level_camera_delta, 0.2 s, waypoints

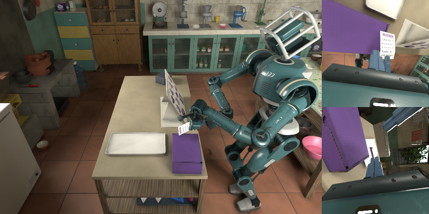R 194 820 1033, -95 25 -18, -26 -97 -1, 0. L 157 778 952, -9 92 37, -1 -37 93, 0. Base. Camera 980, -1 55 83, 100 1 0

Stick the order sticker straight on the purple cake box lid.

R500500500500500500500 L499500499500500500500 B508563481
